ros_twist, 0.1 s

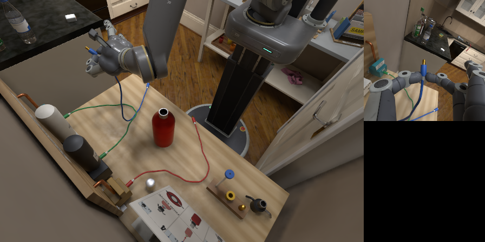R 566 -335 354, 2 -91 -41, -93 -16 33, 7, tips 0 -18 159, 30 103 172, 0 12 161, -30 107 170. Camera 816 195 792, -46 -29 -84, -63 77 8

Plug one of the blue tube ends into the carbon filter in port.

twist: {linear: {x: 0.158, y: 0.155, z: -0.048}, angular: {x: 0.02, y: 0.29, z: 1.26}}
gripper: {position: 0.000}
thumb: {thumb_x: 0.000, thumb_y: 0.010, thumb_z: -0.010}
index: {index_x: 0.000, index_y: -0.015, index_z: 0.005}
middle: {middle_x: 0.000, middle_y: -0.010, middle_z: -0.010}
ring: {ring_x: 0.000, ring_y: 0.000, ring_z: 0.000}
